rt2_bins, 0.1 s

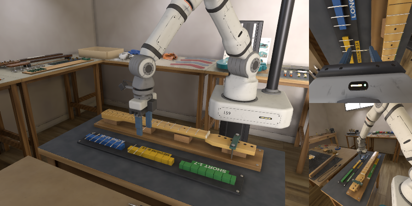R 485 -310 83, -3 1 -100, -99 14 3, 54. Base. Camera 1168 -18 456, -88 -32 -35, -35 94 0

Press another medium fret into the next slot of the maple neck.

0 115 118 130 128 129 128 153 128 128 128
